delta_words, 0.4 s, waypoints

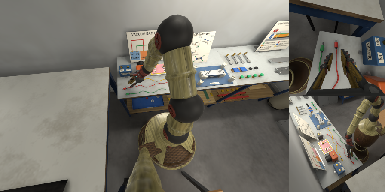R -125 784 489, -54 84 3, -24 -18 95, 30. Camera 865, 0 91 42, 100 0 0

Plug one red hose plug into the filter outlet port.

R left 58 down 53 near 8 cw 1
